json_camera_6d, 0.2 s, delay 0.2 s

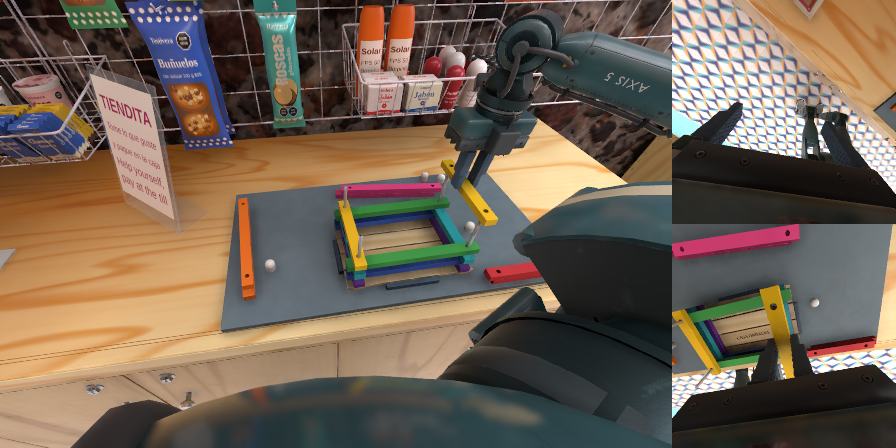R 224 -76 504, -5 70 72, 98 -8 15, 19. L -566 88 106, 0 70 71, 83 -40 39, 110. Base. Head -34 46. Camera 474, 0 -70 -71
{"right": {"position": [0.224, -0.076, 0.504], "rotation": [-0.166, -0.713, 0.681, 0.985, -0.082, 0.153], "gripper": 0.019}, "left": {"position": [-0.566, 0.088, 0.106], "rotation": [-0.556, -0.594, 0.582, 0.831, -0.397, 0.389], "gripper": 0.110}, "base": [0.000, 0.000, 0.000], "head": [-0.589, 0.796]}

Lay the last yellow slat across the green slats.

{"right": {"position": [0.224, -0.065, 0.514], "rotation": [-0.167, -0.713, 0.681, 0.985, -0.082, 0.155], "gripper": 0.000}, "left": {"position": [-0.566, 0.088, 0.106], "rotation": [-0.556, -0.594, 0.581, 0.831, -0.397, 0.389], "gripper": 0.110}, "base": [0.000, 0.000, 0.000], "head": [-0.589, 0.796]}
